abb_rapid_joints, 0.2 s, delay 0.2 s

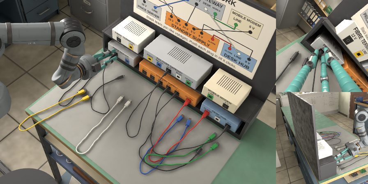R joints -26 58 96 107 113 114 -139, 674 -56 57, 96 -2 -29, 29 -1 96, 25. Torso joints 910. Base. Camera -140 -830 1257, 48 36 -80, 64 -77 4
MoveAbsJ [-26.3,58.3,95.6,107.4,113.5,113.8,-138.7], vmax, fine, tool0;
g_MoveTo 24.9;
Set_torso [909.7];
Set_base [0.0,0.0,0.0];

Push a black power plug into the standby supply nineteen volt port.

MoveAbsJ [-25.5,71.0,94.1,116.4,98.8,115.9,-150.0], vmax, fine, tool0;
